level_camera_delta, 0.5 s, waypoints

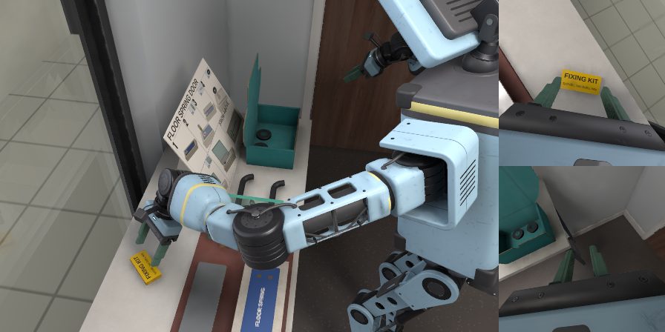R 353 796 1296, -64 71 29, 40 0 92, 30. L -256 904 636, -42 85 -32, -60 1 80, 75. Base. Camera 972, 0 69 72, 100 0 0

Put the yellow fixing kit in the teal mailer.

R500500500 L481550487500499500535 B500500500
